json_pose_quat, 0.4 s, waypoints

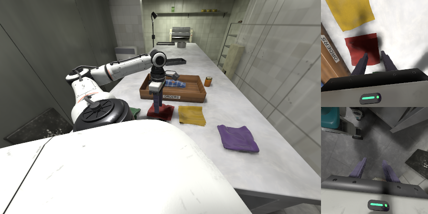R 320 -275 129, 0 0 -100, 100 0 0, 61. L 231 535 72, 0 0 -100, -56 -83 0, 51. Base. Head 72 38. Camera 97 82 444, 24 75 -62, 95 -31 0
{"right": {"position": [0.320, -0.275, 0.129], "rotation": [0.000, 0.706, 0.709, 0.000], "gripper": 0.061}, "left": {"position": [0.231, 0.535, 0.072], "rotation": [0.001, -0.956, 0.292, 0.002], "gripper": 0.051}, "base": [0.000, 0.000, 0.000], "head": [1.257, 0.663]}

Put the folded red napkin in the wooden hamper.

{"right": {"rotation": [0.001, 0.706, 0.709, -0.001]}, "left": {"position": [0.230, 0.534, 0.016], "rotation": [0.001, -0.956, 0.292, -0.002], "gripper": 0.047}}
